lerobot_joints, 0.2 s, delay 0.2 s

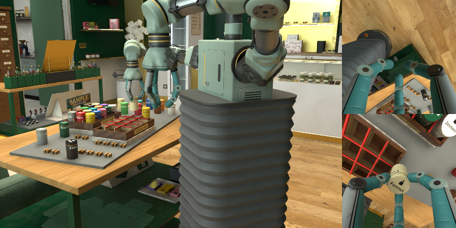R joints 106 98 -98 122 -130 122 -69, 285 -500 166, 0 0 -100, -63 -78 0, 38, tips 0 -27 146, 23 14 146, -23 13 146. L joints 139 49 -125 118 149 -97 -61, 399 254 291, 0 0 -100, 85 53 0, 26, tips 0 21 147, 18 -10 147, -18 -11 147. Torso joints 397. Base. Camera 685 1097 470, -34 -91 -23, -94 35 0
{"right_j1.pos": 106.4, "right_j2.pos": 98.2, "right_j3.pos": -97.6, "right_j4.pos": 121.9, "right_j5.pos": -129.8, "right_j6.pos": 122.4, "right_j7.pos": -69.3, "right_grip.pos": 26, "right_thumb_x.pos": 0.0, "right_thumb_y.pos": -27.2, "right_thumb_z.pos": 146.0, "right_index_x.pos": 23.0, "right_index_y.pos": 13.6, "right_index_z.pos": 145.8, "right_middle_x.pos": -22.9, "right_middle_y.pos": 13.0, "right_middle_z.pos": 145.7, "left_j1.pos": 138.8, "left_j2.pos": 48.5, "left_j3.pos": -124.7, "left_j4.pos": 117.9, "left_j5.pos": 148.9, "left_j6.pos": -97.3, "left_j7.pos": -60.8, "left_grip.pos": 18, "left_thumb_x.pos": 0.0, "left_thumb_y.pos": 21.1, "left_thumb_z.pos": 146.6, "left_index_x.pos": 18.1, "left_index_y.pos": -10.1, "left_index_z.pos": 147.0, "left_middle_x.pos": -18.0, "left_middle_y.pos": -10.5, "left_middle_z.pos": 146.5, "t1.pos": 397.4, "forward.pos": 0.0, "left.pos": 0.0, "turn_left.pos": 0.0}

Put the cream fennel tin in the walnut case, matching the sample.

{"right_j1.pos": 104.5, "right_j2.pos": 91.1, "right_j3.pos": -99.4, "right_j4.pos": 118.7, "right_j5.pos": -126.7, "right_j6.pos": 115.8, "right_j7.pos": -65.9, "right_grip.pos": 16, "right_thumb_x.pos": 0.0, "right_thumb_y.pos": -12.8, "right_thumb_z.pos": 140.6, "right_index_x.pos": 5.7, "right_index_y.pos": 3.3, "right_index_z.pos": 137.6, "right_middle_x.pos": -6.4, "right_middle_y.pos": 3.4, "right_middle_z.pos": 137.7, "left_j1.pos": 139.0, "left_j2.pos": 48.6, "left_j3.pos": -124.7, "left_j4.pos": 118.1, "left_j5.pos": 149.0, "left_j6.pos": -97.3, "left_j7.pos": -60.7, "left_grip.pos": 18, "left_thumb_x.pos": 0.0, "left_thumb_y.pos": 20.8, "left_thumb_z.pos": 147.3, "left_index_x.pos": 18.1, "left_index_y.pos": -10.1, "left_index_z.pos": 147.0, "left_middle_x.pos": -18.1, "left_middle_y.pos": -10.6, "left_middle_z.pos": 146.5, "t1.pos": 397.5, "forward.pos": 0.0, "left.pos": 0.1, "turn_left.pos": 0.0}
